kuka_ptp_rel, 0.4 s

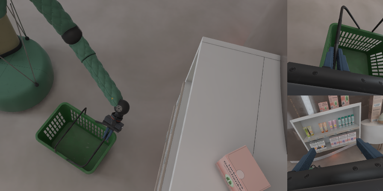R joints 46 67 -38 138 41 -35 -137, 674 -202 1097, 78 62 -11, 62 -78 1, 110. L joints 16 17 -4 61 -109 66 -87, 802 314 334, 35 -69 -63, -89 -45 1, 10. Torso joints 551. Camera 1340 109 2193, -32 26 -91, 51 86 6

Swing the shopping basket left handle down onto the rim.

R: PTP_REL {A1 0.02, A2 0.04, A3 0.05, A4 0.09, A5 -0.01, A6 -0.04, A7 0.05}
L: PTP_REL {A1 6.52, A2 -1.68, A3 0.27, A4 -16.08, A5 2.46, A6 -2.32, A7 -10.65}
L: GRIP(6.9)
